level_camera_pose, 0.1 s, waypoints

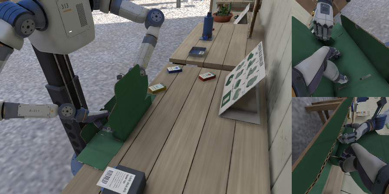R -202 637 641, 62 67 -42, 57 -2 82, 0, tips 15 47 120, 17 58 124, 4 59 125, -13 59 123, -28 57 109. L -139 672 797, 0 100 -1, 42 1 91, 81, tips 14 1 124, 21 -94 125, 4 -96 125, -12 -95 122, -28 -95 107. Base. Camera 688, -4 58 82, 100 7 0
R450659410562567458557498582000t500500500i500500500m500500500r500500500l500500500 L465668449500600499542501591081t500500500i500500500m500500500r500500500l500500500 B500500500

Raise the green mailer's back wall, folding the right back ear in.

R450661409560568458558499582000t506526485i503480491m501491496r501494498l500501500 L463652456500600502532498595066t502489501i500506501m500507500r500505500l501504502 B500501500
